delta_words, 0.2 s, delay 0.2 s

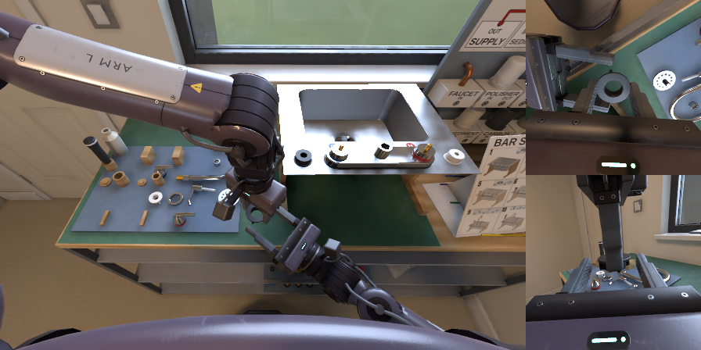R -4 462 226, -78 -19 59, 60 0 80, 65. L -14 451 237, 1 100 1, -80 0 60, 46. Base. Head 0 53. Camera 646, 0 80 60, 100 0 0

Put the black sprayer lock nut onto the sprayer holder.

R left 11 away 9 tipaway 0 L right 0 close 10 B500500500
